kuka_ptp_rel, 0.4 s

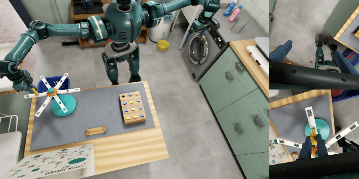R joints 58 110 -58 73 -81 94 74, 220 -709 290, 1 0 -100, -95 31 -1, 15. L joints 139 53 -110 93 120 -109 39, 414 301 463, 0 0 -100, 0 -100 0, 110. Torso joints 481. Base. Camera 847 -429 1070, -39 29 -87, 49 87 7

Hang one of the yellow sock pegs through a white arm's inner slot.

R: PTP_REL {A1 0.02, A2 0.10, A3 -0.57, A4 0.20, A5 0.21, A6 -0.53, A7 0.02}
R: GRIP(0.0)
